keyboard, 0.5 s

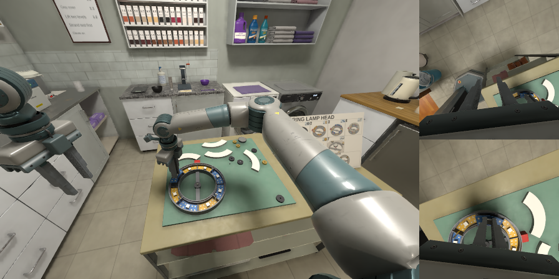R -158 518 430, 0 100 0, 31 0 95, 13. L -369 334 245, 0 100 0, 9 0 100, 44. Base. Camera 1424, 0 60 80, 100 0 0

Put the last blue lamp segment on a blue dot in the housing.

R> f27 x3
